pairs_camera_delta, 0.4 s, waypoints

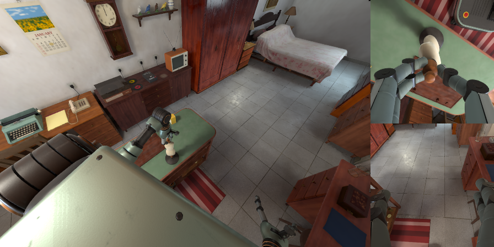R 384 386 533, 59 -20 78, 73 55 -41, 126, tips 0 -75 146, 12 74 147, -12 74 147. L -112 109 786, 1 62 78, -37 73 -57, 11, tips 0 14 145, 12 -15 146, -12 -14 146. Base. Head 30 52. Camera 967, -1 -62 -78

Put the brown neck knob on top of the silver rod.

R: position x=+0 y=+0 z=+0 rotation rx=-0.1 ry=-0.1 rz=+0.0 | L: position x=-2 y=-1 z=+2 rotation rx=+0.3 ry=+32.1 rz=+40.5 grip=-11 thumb thumb_x=+0 thumb_y=-11 thumb_z=-5 index index_x=+0 index_y=+9 index_z=-4 middle middle_x=+0 middle_y=+8 middle_z=-3 | base forward=+0 left=+0 turn_left=+0.0 | head pan=-0.8 tilt=+0.0
